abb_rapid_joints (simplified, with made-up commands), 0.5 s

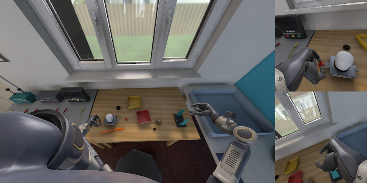R joints 90 12 -61 104 63 -74 11, 469 -237 271, 21 79 -57, 97 -26 0, 17, tips 15 24 125, 15 69 125, 6 43 74, -10 40 66, -21 39 60. L joints 47 -15 19 90 52 -56 -33, 302 395 40, 35 -37 -86, -73 -69 1, 6, tips 18 -31 106, 18 -61 108, 7 -44 69, -10 -40 61, -21 -40 55. Torso joints 692. Base. Camera 105 21 787, 61 17 -78, 27 -96 0
T_ROB_R: MoveAbsJ [89.9,12.1,-60.7,104.5,63.3,-73.6,10.6], v10, fine, tool0;
T_ROB_R: g_MoveTo 17.2;
T_ROB_R: Set_thumb [15.0,24.1,124.7];
T_ROB_R: Set_index [15.3,69.2,125.0];
T_ROB_R: Set_middle [6.4,43.4,74.5];
T_ROB_R: Set_ring [-9.7,40.2,65.9];
T_ROB_R: Set_little [-20.9,38.6,59.8];
T_ROB_L: MoveAbsJ [46.6,-15.4,19.0,89.9,52.0,-56.3,-32.8], v10, fine, tool0;
T_ROB_L: g_MoveTo 6.3;
T_ROB_L: Set_thumb [18.1,-31.0,106.2];
T_ROB_L: Set_index [17.9,-61.2,107.7];
T_ROB_L: Set_middle [6.5,-43.5,68.9];
T_ROB_L: Set_ring [-9.7,-40.3,60.9];
T_ROB_L: Set_little [-20.9,-39.9,55.3];
Set_torso [691.6];
Set_base [0.0,0.0,0.0];

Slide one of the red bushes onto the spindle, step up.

T_ROB_R: MoveAbsJ [90.0,12.1,-60.7,104.4,63.3,-73.6,10.5], v10, fine, tool0;
T_ROB_R: g_MoveTo 17.6;
T_ROB_R: Set_thumb [15.4,23.2,125.0];
T_ROB_R: Set_index [15.2,69.5,125.0];
T_ROB_R: Set_middle [6.6,43.4,74.7];
T_ROB_R: Set_ring [-9.8,40.2,66.5];
T_ROB_R: Set_little [-20.6,38.6,60.0];
T_ROB_L: MoveAbsJ [47.3,-18.0,16.7,106.7,59.4,-76.1,-20.7], v300, fine, tool0;
T_ROB_L: g_MoveTo 0.0;
T_ROB_L: Set_thumb [17.3,-36.1,103.3];
T_ROB_L: Set_index [19.0,-54.0,103.7];
T_ROB_L: Set_middle [6.6,-43.6,64.0];
T_ROB_L: Set_ring [-9.7,-41.2,57.1];
T_ROB_L: Set_little [-21.2,-40.8,52.0];
